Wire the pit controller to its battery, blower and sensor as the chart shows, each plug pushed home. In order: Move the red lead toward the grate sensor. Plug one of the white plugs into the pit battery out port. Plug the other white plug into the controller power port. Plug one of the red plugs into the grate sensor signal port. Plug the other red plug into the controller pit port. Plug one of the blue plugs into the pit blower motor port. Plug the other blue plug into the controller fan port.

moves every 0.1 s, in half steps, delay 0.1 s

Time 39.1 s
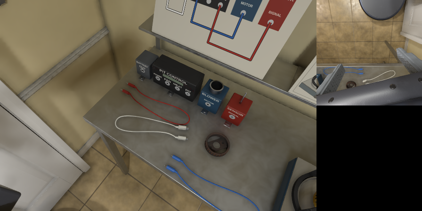C558 R456579246501600500405501532110e380531212

hold
B503498500
B511493500
B521487500
B531481500
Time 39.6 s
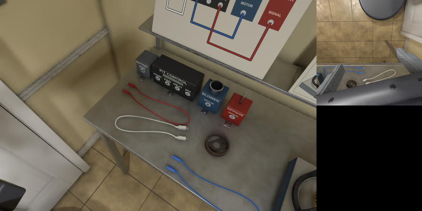C558 R458578248501600500405501532110e382531213

B540475500
B548471500
B552468500
B554467500
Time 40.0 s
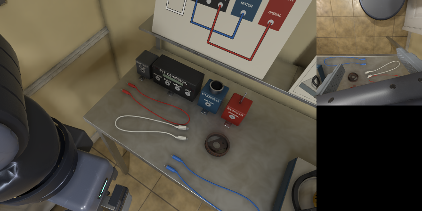C558 R472579260501600500405501532110e397531226

B555466500
B553467500
B549470500
B541475500
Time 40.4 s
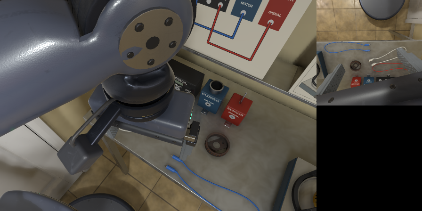C558 R496579280501600500405501532110e418531243

B533479500
B524485500
B514491500
hold
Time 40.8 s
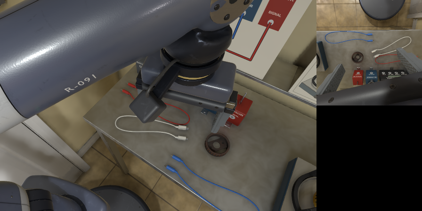C558 R508579290500600500405500532110e432531255

hold
hold
hold
hold
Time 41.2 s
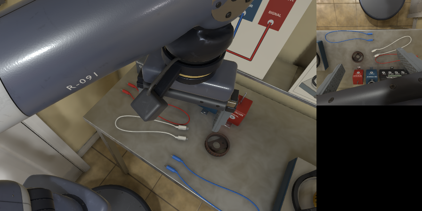C558 R508579290501600500405501532110e433531255

hold
R508512523500500500460
R515528549500498500460
R523544570500498500460
R526552578500496500460
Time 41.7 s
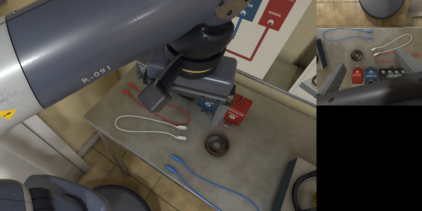C558 R510582295501600500405501532098e436531257

R526562580500496500460
R524568574502498500460
R521576566502498500460
R520582558502496500463
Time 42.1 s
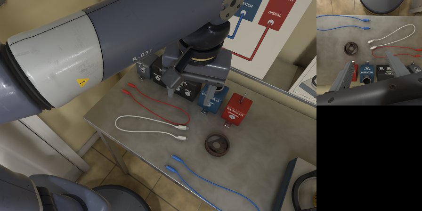C558 R516595312500600499404500530062e446533265

R518588552500496500500
R515590549500496500500
R515592547502496498500
R515592545502496498500
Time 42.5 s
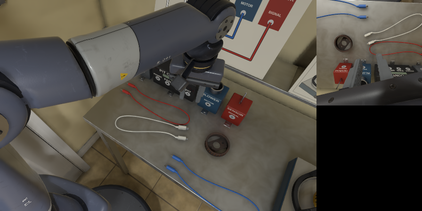C558 R520613324500600499404500527026e455537274

R515592543
R515592543500498500500
R514592541502496500500
R512584539502496500500
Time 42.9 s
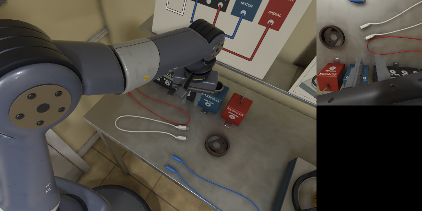C558 R524634334500600499403501525025e464544284

R509568531
R506550521
R503524510
R500506502
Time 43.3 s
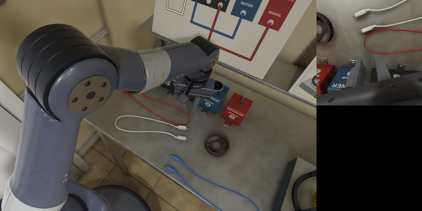C558 R526649341500600500403500523025e471551292

hold
hold
hold
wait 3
R498498498
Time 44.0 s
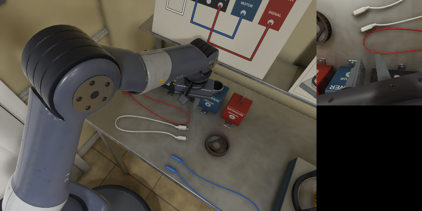C558 R526650341500600500403500523025e471551292

R498498498500498500500
R500498498
hold
R500504498500496500497
R502514498500488500500
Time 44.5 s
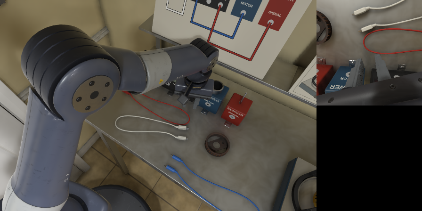C558 R526650341500600500402500522025e471551292

R502524496500480500500
R504528496500474500500
R504530496500472500500
R504530496502474500500
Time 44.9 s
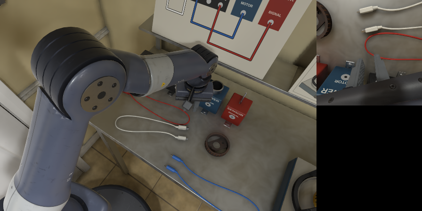C558 R527655341500600500400500506022e473553293

R504534496502474500500
R504536496500476500500
R502536498500484500500
R500536498500492500500
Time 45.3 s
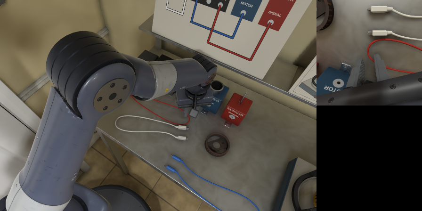C558 R528663340500600500401500488022e476556295

R500526498
R500512498
hold
hold
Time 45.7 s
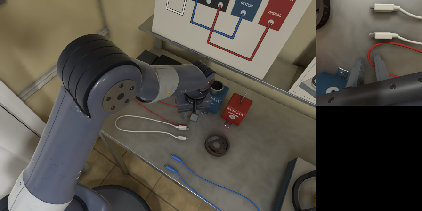C558 R528668340500600500401500486022e478558297

R498498498500500500478
hold
hold
hold
hold
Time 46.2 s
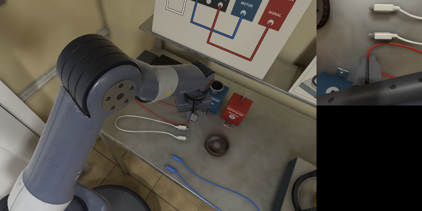C558 R528668340500600500401500486003e477558296

hold
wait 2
R517478492500506500500
R535460484500514500500
R551458472500526500500
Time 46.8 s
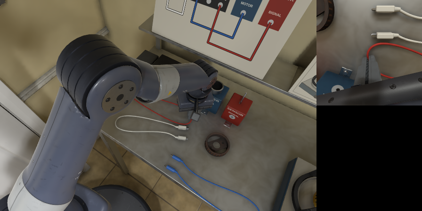C558 R530665339500600500401500489003e478558296

R561470465500536500500
R568478461500538500500
R568484459500538498500
R570490454500540498500
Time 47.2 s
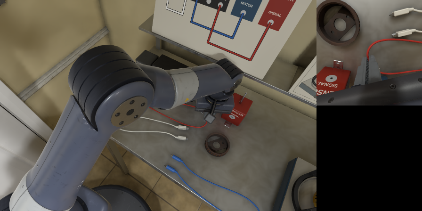C558 R544659331500600500401500514003e482559291

R567494453500540500500
R567498453500538500500
R565500451500538498500
R565502451500540498500
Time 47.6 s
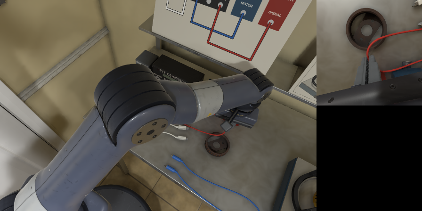C558 R559658321500600500409500542003e490563287

R565506449500540500500
R561518451500538500500
R554528456500536498500
R537538470500530498500
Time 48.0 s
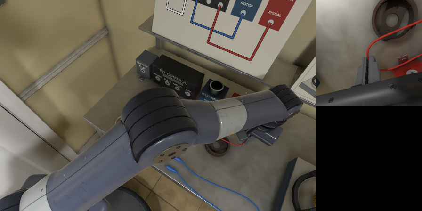C558 R572661311500600500426500567003e498571282

R520540484500522500500
R507524493
hold
R498498498500500498500
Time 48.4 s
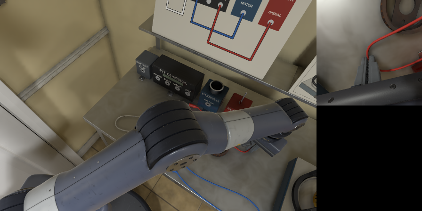C558 R577667307500600500435500576003e503578281

hold
hold
hold
hold
R492472503
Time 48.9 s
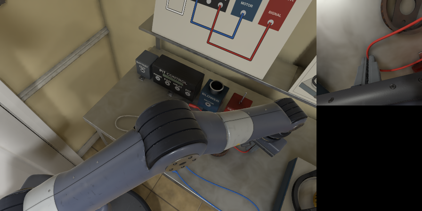C558 R577667307500600500435500576003e503577281

R485442506500498500500
R475420511500494500500
R465410514500492500500
R456406519500492500500
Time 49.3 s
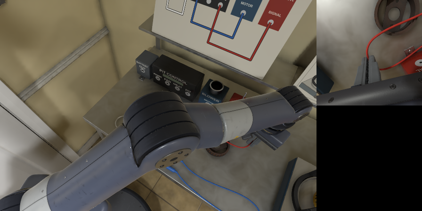C558 R573655309501600500433500574003e499571281

R450408521500492500500
R444414524500492502500
R440418526500492502500
R437420529500492500500
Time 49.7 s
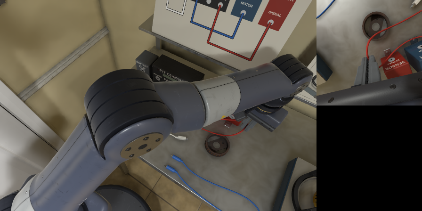C558 R562636314501600500429500570003e489559281

R433424531500492500500
R429430534500494502500
R427436534500494502500
R423440536500492500500
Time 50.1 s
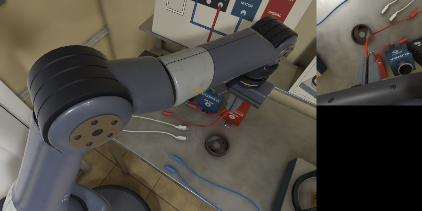C558 R549622320501600500426500567003e477549280

R422444538500492500500
R420446541500492502500
R422448540500492502500
R431452535500492500500
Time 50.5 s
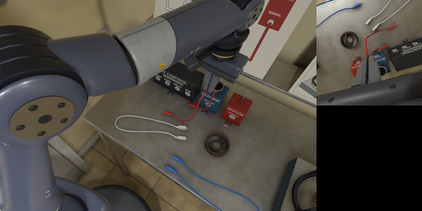C558 R531608330500600500421500562003e465543280

R443456530500494500500
R454460525500496502500
R462464522500496502500
R468464517500496500500
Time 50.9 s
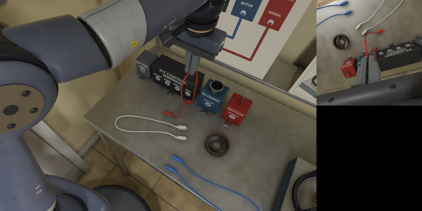C558 R519599336500600500419500559003e457540280

R475466513
R487478507
hold
hold
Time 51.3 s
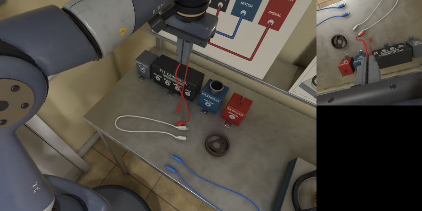C558 R515594339501600500418501557003e455539280

R500500498
hold
hold
hold
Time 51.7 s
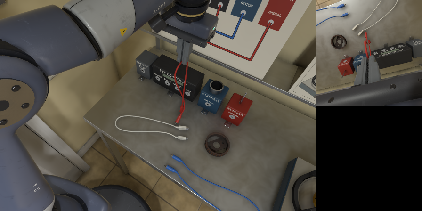C558 R515594339500600500418501558003e455539280

hold
hold
hold
hold
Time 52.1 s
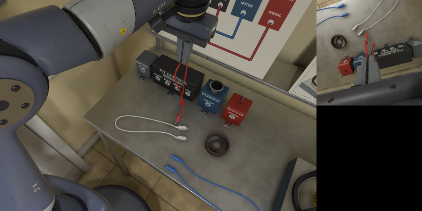C558 R515594339500600500418501558003e455539280

hold
hold
hold
hold
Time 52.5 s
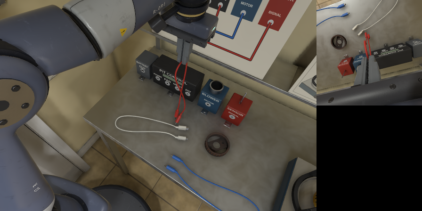C558 R515594339500600500418501558003e455539280

hold
hold
hold
hold
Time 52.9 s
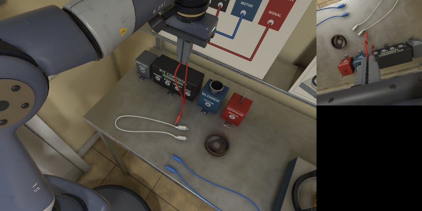C558 R515594339500600500418501558003e455539280

hold
hold
hold
hold
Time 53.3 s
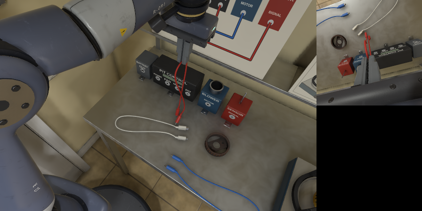C558 R515594339500600500418501558003e455539280

hold
hold
hold
hold
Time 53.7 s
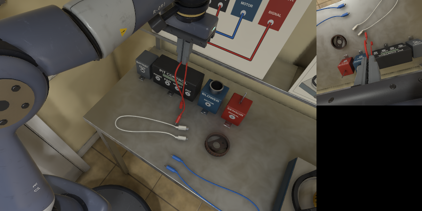C558 R515594339500600500418501558003e455539280

hold
hold
hold
hold
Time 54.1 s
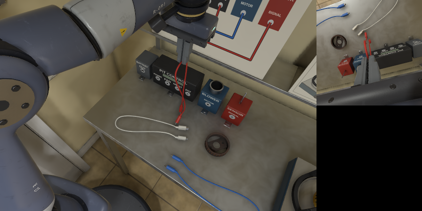C558 R515594339500600500418501558003e455539280

hold
hold
hold
hold
